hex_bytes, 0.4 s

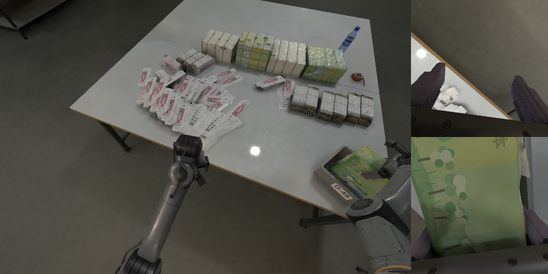R 744 728 258, -9 98 17, 81 -2 59, 88. L -50 661 231, 0 100 0, -97 0 -23, 94. Base. Camera 913, 0 86 51, 100 0 0

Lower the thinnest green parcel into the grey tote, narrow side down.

7F78018578157FA802000800800800800800800000800800800
